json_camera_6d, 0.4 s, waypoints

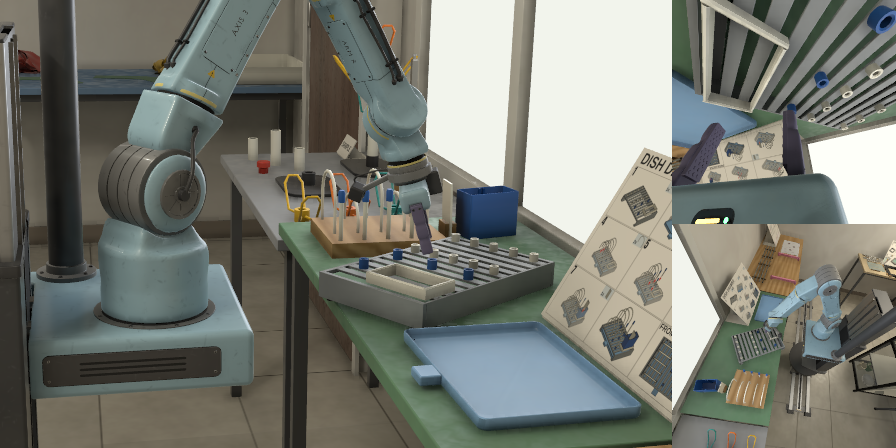R 140 13 1756, 26 94 23, 6 -26 96, 72. Base. Camera 538, 2 -97 -25
{"arm": {"position": [0.140, 0.013, 1.756], "rotation": [-0.964, 0.236, 0.121, 0.058, -0.257, 0.965], "gripper": 0.072}, "base": [0.000, 0.000, 0.000]}

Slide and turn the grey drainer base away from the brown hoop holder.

{"arm": {"position": [0.137, 0.034, 1.749], "rotation": [-0.821, 0.120, 0.558, 0.532, -0.196, 0.824], "gripper": 0.072}, "base": [0.000, 0.000, 0.000]}
